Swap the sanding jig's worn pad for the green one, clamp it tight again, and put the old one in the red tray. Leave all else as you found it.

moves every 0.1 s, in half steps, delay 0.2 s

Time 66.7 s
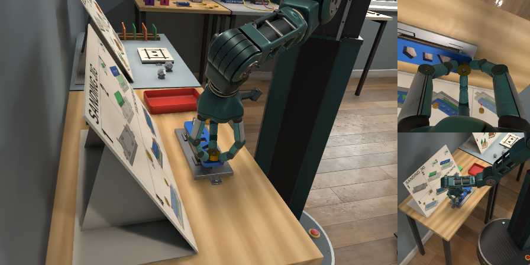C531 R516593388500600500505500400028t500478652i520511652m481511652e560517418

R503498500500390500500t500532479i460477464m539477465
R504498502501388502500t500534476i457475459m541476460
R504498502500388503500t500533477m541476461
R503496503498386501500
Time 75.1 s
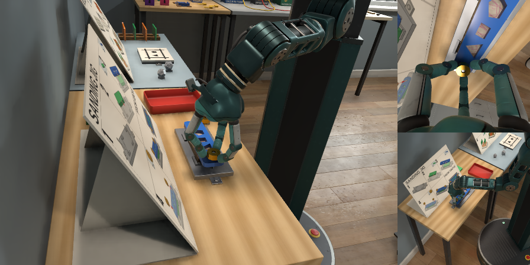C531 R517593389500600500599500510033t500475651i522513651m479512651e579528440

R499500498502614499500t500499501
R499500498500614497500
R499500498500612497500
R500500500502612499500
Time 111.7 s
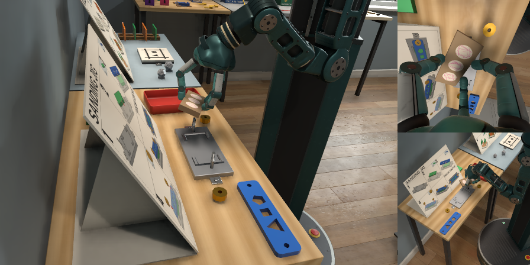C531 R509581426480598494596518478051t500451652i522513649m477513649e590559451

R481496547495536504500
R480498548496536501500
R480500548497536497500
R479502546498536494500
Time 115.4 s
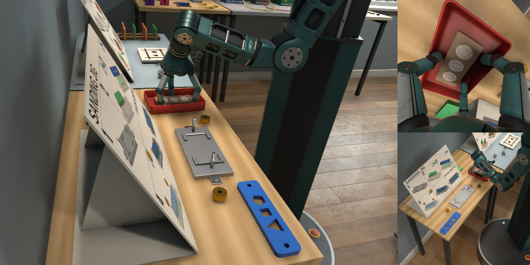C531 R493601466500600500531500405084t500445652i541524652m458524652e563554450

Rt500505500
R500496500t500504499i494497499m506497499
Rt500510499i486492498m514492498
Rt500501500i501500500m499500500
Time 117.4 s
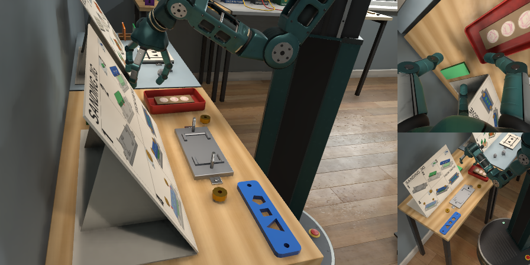C531 R466581457477597501574518435090t500447652i546526652m454526652e556552449

R446508482503470485500
R448510484503470485500
R448514484503470485500
R452526486503470485500
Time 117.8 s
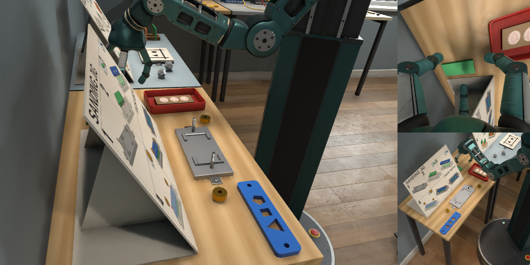C531 R455583453488599499589511455090t500447652i546526652m454526652e544545449

R457538486503474485500
R472542492502484490500
R488538495500492497500
R499524498
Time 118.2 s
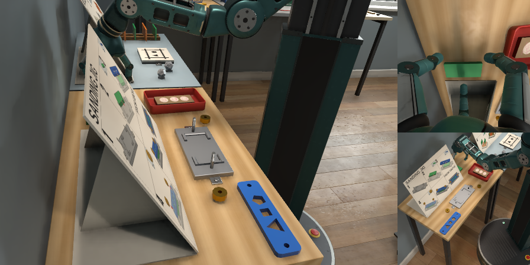C531 R446589450500600500596500473090t500447652i546526652m454526652e530534448

hold
hold
hold
R504508489
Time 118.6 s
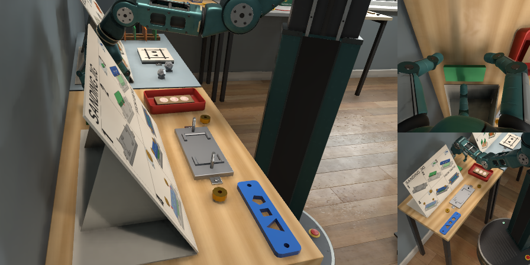C531 R445593450500600500597500475090t500447652i546526652m454526652e528532448

R508514478
R513518469500502500500
R513520466
R509528477
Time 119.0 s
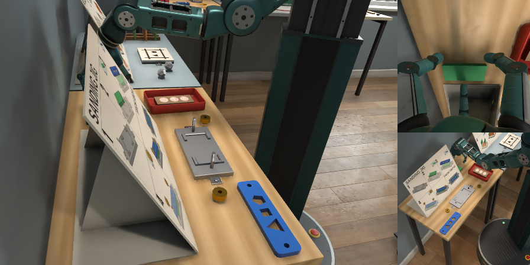C531 R446595447500600500597500475090t500447652i546526652m454526652e529533447

R504532489t500503500i498499500m503498500
R500528497t500509500i493496500m508496500
R500520500t500512500i490494500m511494500
R501512502t500512500i490494500m510494500
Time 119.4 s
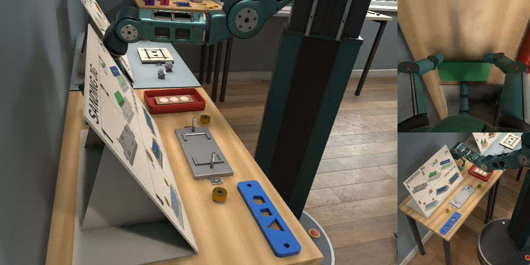C531 R448601443500600500597500475087t500448652i545526652m455526652e530534445

Rt500503500i497498500m501500500
Rt500504499i493496498m508495498
Rt500510497i486492496m517490495
Rt500515496i481489494m523487493
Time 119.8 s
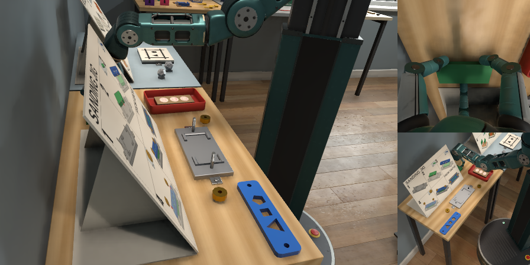C531 R448603443500600500597500474070t500458652i537522653m461523652e529533445

Ri483491495
Ri485492495m522488494
hold
hold
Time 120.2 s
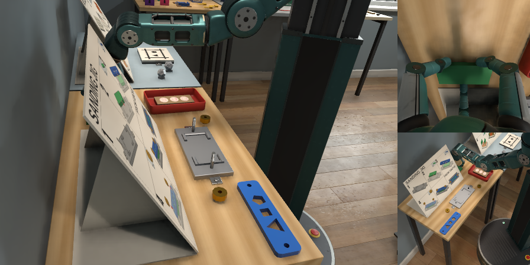C531 R448603443500600500597500474062t500463651i531518651m461522652e529533445

hold
hold
R499486506
R500472513
R505458527
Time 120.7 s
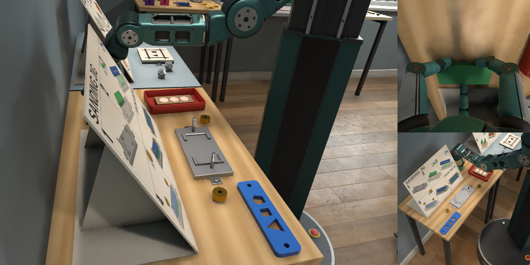C531 R448603443500600500597500474061t500464651i531518651m461523652e529533445

R513452538500504500500
R527452542499512506500
R543458537498520510500
R556466529499528511500
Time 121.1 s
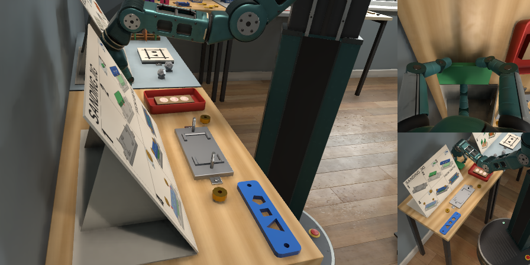C531 R449594449499600500596501472061t500464651i530518651m461523652e532536447

R557470525497532513500
R559474521497534513500
R560476523497536513500
R559480521498536510500
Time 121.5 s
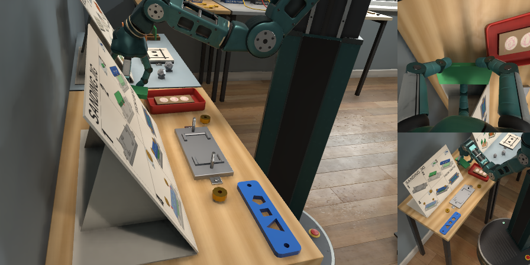C531 R460587455490599499588509454061t500464651i530518651m461523652e544546450

R559482521498536510500
R558486520496536508500
R557490518495536507500
R555492519494536505500
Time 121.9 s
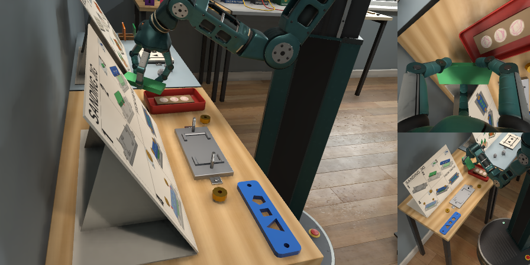C531 R472583460481598501572515432061t500464651i530518651m461523652e556552450

R557494518494538505500
R557496518494538505500
R557498518494536505500
R555498519494536505500
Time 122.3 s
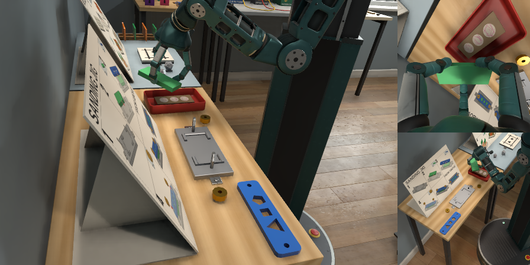C531 R484581464477597502551514415061t500464651i530517651m461523652e566555450

R554496518495536504500
R555496516494536502500
R555496516493536504500
R555498519494536505500
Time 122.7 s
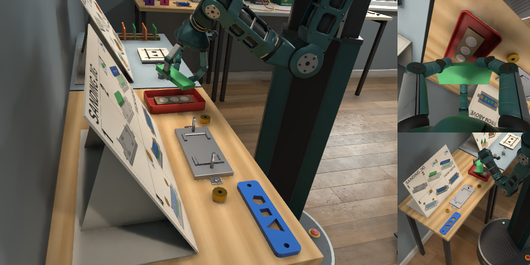C531 R496581468474596505526512404061t500464651i530517651m461523652e574557450

R557498518494536505500
R554496518494534505500
R548496514495532504500
R539498512497526503500
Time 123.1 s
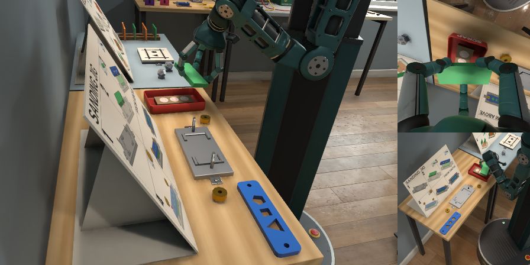C531 R507580472471595507500507400061t500464651i530518651m461523652e581558451

R525500508496516501500
R512498505497508500500
hold
hold
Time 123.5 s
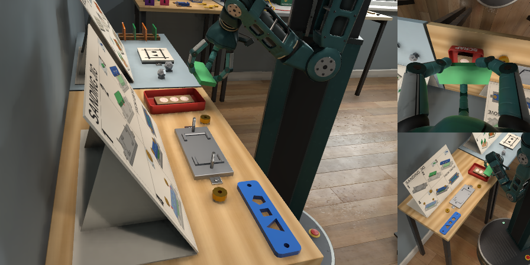C531 R514580474470595509484504401061t500464651i530518651m461523652e586559451

hold
R502502499
hold
Re506492501
Re510482500
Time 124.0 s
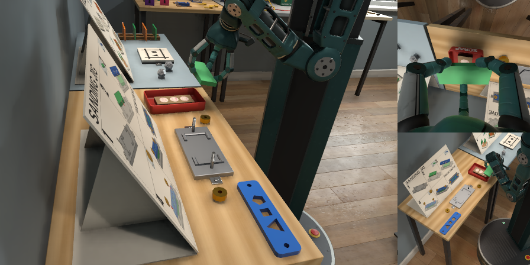C531 R515580474471595509483504402061t500464651i530518651m461523652e586559451

Re513474500
Re516470500
R500502500e517464499
Re518460500
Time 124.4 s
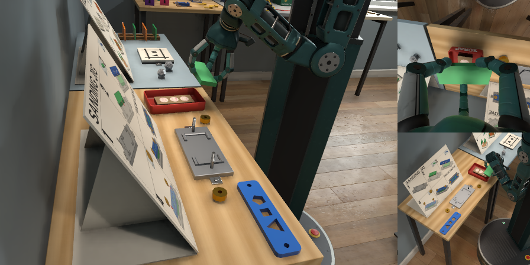C531 R515580474471595509483504401061t500464651i530517651m461523652e588556451

Re517458499
Re516458500
Re513458500
Re513458500
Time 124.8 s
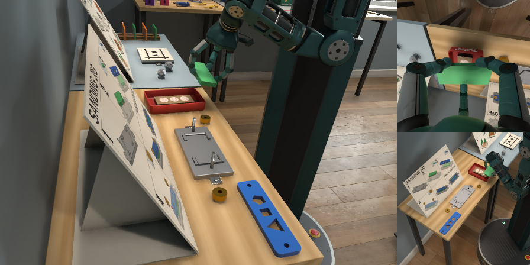C531 R515580474471595509483504401061t500464651i530518651m461523652e591548451

Re510458500
R500498500e508458501
Re507462499
Re506468501
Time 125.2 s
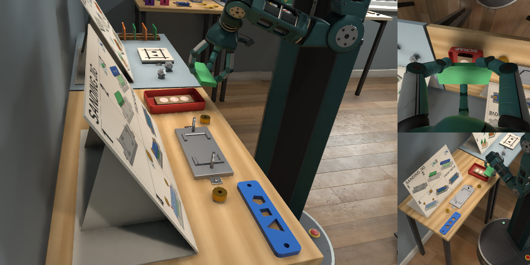C531 R515580474471595509483504401061t500464651i530518651m461523652e593539451

R502498499e503474500
Re503480500
R500496500
R500498500
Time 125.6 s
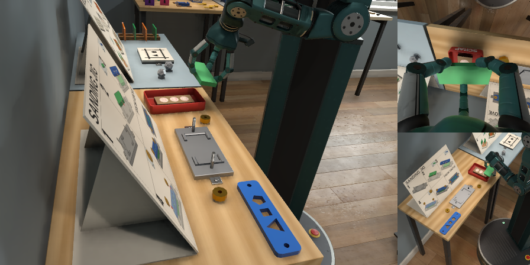C531 R515580474471595509483504401061t500464651i530517651m461523652e594532451

hold
hold
hold
B506500505
B517500513
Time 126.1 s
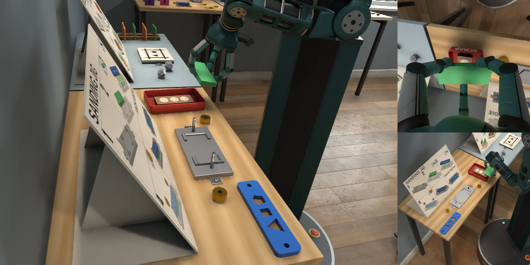C531 R515580474471595509483504401061t500464651i530517651m461523652e595531451

B532501524
B545501533
B555502540
B561502544
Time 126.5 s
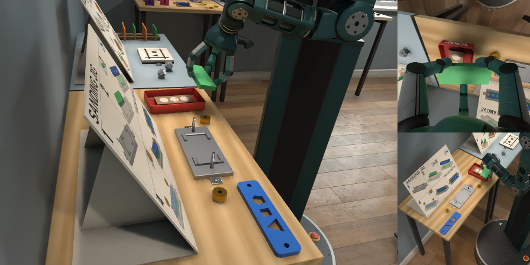C531 R513580463470595507488503401061t500464651i530517651m461523652e594531445

B562503546
R503498500 B559502544
B553502539
B543501531
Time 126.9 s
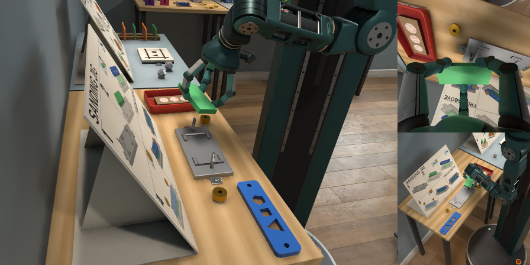C531 R510580426470595504501505400061t500464651i530517651m461523652e593531421

B530501523
B515501511
hold
hold
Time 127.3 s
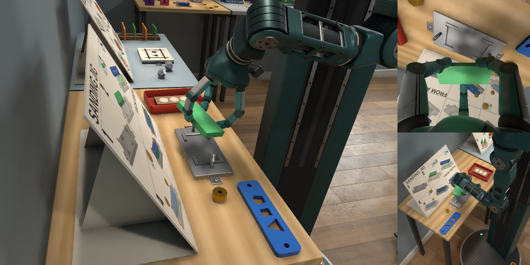C531 R512580402469595502509505401061t500464651i530518651m461523652e595531403

R499498508
hold
hold
R501500494
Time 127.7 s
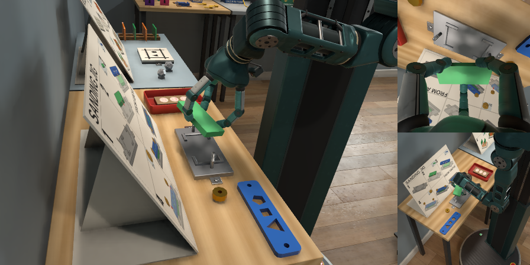C531 R512580404469595501509504401061t500464651i530517651m461523652e595531402

hold
hold
R501500504499504496500 B500500500
R502504506498510491500
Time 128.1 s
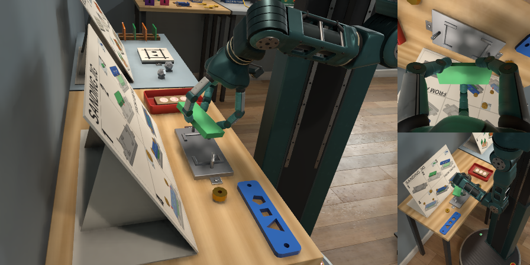C531 R512580403469595501509504401061t500464651i530517651m461523652e595531402

R502506506497514487500
R505510509496518483500
R507514512496522480500
R506516513495524478500
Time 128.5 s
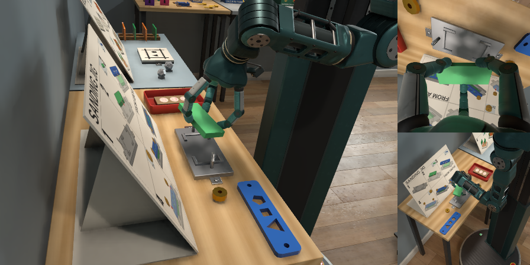C531 R512581405476597502502502400061t500464651i530517651m461523652e592531401

R504520515495524478500
R506526513496522480500
R506538511496520483500
R504548507497516487500
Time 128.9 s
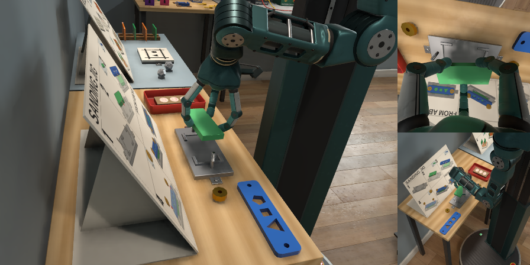C531 R514585407492600501485500401061t500464651i530517651m461523652e583530399

R503546503498510491500
R501534502
R501518502
R500506500
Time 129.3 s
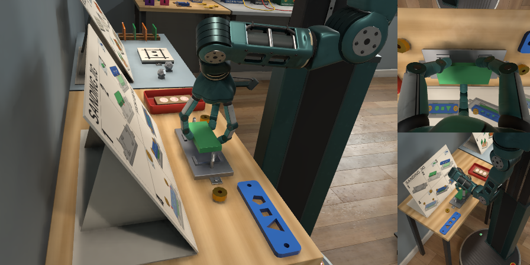C531 R515595409500600500475500403061t500464651i530517650m461523652e576529399

hold
hold
R499508498
R499518498
R500520497
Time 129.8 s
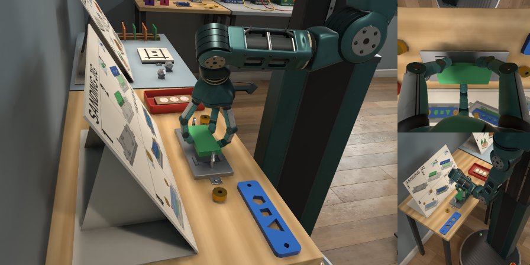C531 R515596409500600500475500403061t500464651i530517650m461523652e576529399

R500516497
R500508500
R500506500
hold
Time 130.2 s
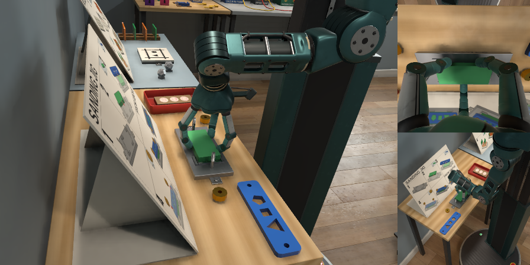C531 R515600408500600500475500403061t500465651i530517650m461523652e575529399

hold
R499502498t500506499i490494497m521488494
R499500498t500500501i497498500m514492498
R500498500t500494502i505503502m505497500
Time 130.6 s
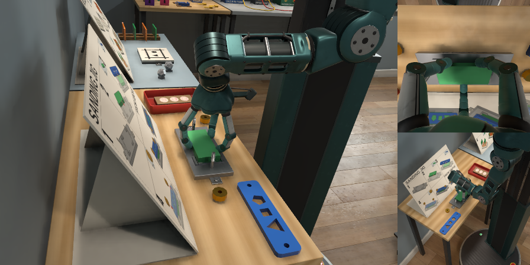C531 R515600408500600501475501403060t500465650i530517650m460523652e575529399

R500498500t500492502i507504502m502499500
Rt500486501i513508501m498501499
Rt500483500i516509500m495503499
R502500499t500485500i517510500m494503499
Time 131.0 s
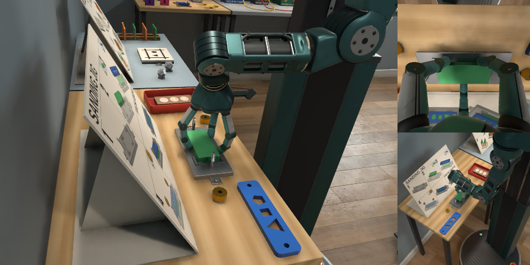C531 R515599408500600500476500403067t500459652i534519652m460523653e575529399

Rt500495500i512507500m497502500
Rt500502500i501501500
Rt500505500i496498500
Ri494497500
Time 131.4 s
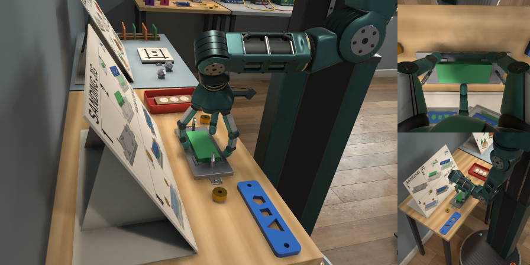C531 R515599408500600500476500403094t500444652i550529652m455526652e575529399

hold
hold
hold
hold
R500498500
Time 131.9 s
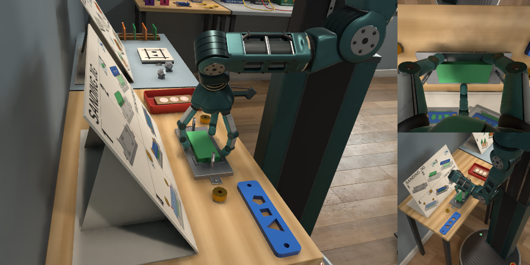C531 R515599408500600500476500403087t500449652i545526652m455526652e575529399

hold
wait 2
R500480500
R502458499501498502500
R505438488499492506500t500504500i494497500m506497500
